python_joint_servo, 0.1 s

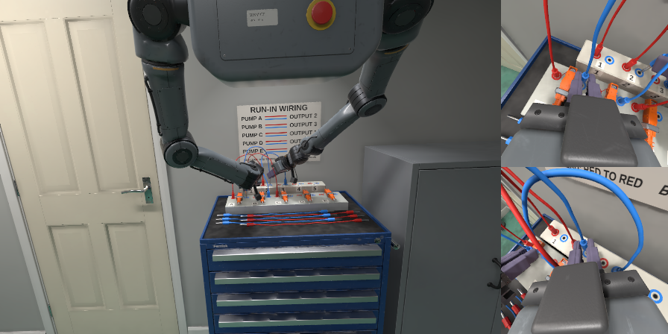R joints 56 16 -103 53 3 -2 76, 660 -12 130, 61 55 -57, 67 -74 -1, 13. L joints 22 11 -67 64 42 -43 47, 583 110 95, 80 18 -57, 23 -97 2, 13. Torso joints 782. Base. Camera -547 59 463, 97 2 -23, 1 -100 -5
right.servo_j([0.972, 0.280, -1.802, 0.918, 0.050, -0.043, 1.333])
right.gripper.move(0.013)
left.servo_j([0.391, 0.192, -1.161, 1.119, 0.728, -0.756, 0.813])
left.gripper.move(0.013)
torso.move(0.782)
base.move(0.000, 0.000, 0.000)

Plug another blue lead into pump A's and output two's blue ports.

right.servo_j([0.954, 0.254, -1.799, 0.866, 0.060, -0.020, 1.327])
right.gripper.move(0.000)
left.servo_j([0.388, 0.172, -1.156, 1.078, 0.722, -0.731, 0.834])
left.gripper.move(0.000)
